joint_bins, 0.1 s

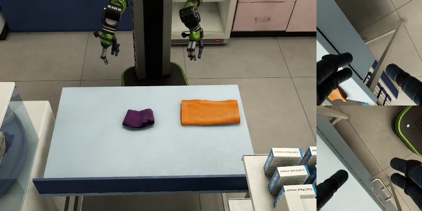R joints 12 -13 131 -18 -82 -155, 400 -323 255, 0 0 -100, -76 65 0, 56, tips 0 -37 146, 12 36 147, -12 36 147. L joints -26 -16 119 -26 -109 -24, 411 133 181, 53 -8 -84, -52 75 -40, 44, tips 0 31 146, 12 -30 147, -12 -30 147. Torso joints 658. Base. Camera 1758 -389 1433, -64 15 -76, 22 97 0

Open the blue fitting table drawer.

128 128 128 128 128 128 114 128 128 128 128 128 128 128 128 128 115 129 121 136 136 155 91 128 128 128 128 128 128 128 128 128 128 128 128 128
